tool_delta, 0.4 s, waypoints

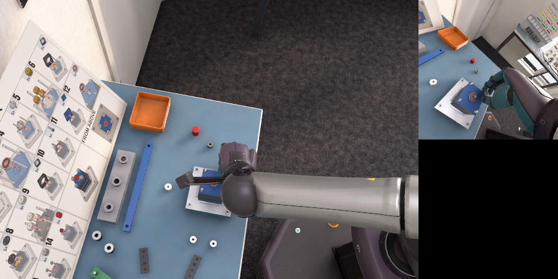R 84 818 299, 0 100 -1, 6 1 100, 7, tips 16 35 125, 24 56 126, 6 57 125, -10 41 58, -21 41 52. Base. Camera 925, 5 91 42, 100 -6 0

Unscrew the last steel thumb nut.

R497500501499499400493t498510497i499496499m500497499r499501499l500501499 B500500500
